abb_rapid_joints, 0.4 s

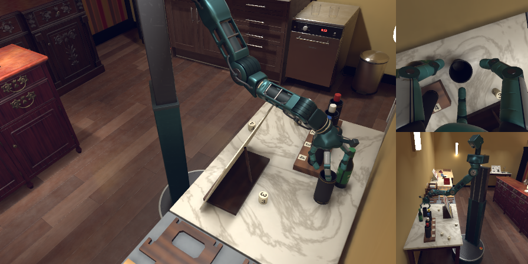R joints 63 35 54 36 -53 101, 388 -517 156, 6 -36 -93, -99 5 -9, 79, tips 0 -48 152, 41 24 152, -42 24 152. Torso joints 830. Base. Camera -140 -1142 946, 10 76 -64, 98 -19 -7
MoveAbsJ [62.6,35.0,53.9,36.0,-52.9,100.9], vmax, fine, tool0;
g_MoveTo 79.2;
Set_thumb [0.0,-47.8,152.1];
Set_index [41.4,23.9,152.2];
Set_middle [-41.6,24.0,152.2];
Set_torso [830.1];
Set_base [0.0,0.0,0.0];

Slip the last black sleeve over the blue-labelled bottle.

MoveAbsJ [62.5,36.3,45.5,39.5,-47.4,95.4], vmax, fine, tool0;
g_MoveTo 73.3;
Set_thumb [0.0,-44.1,151.6];
Set_index [36.9,21.4,151.7];
Set_middle [-37.1,21.5,151.7];
Set_base [-0.1,0.0,0.0];
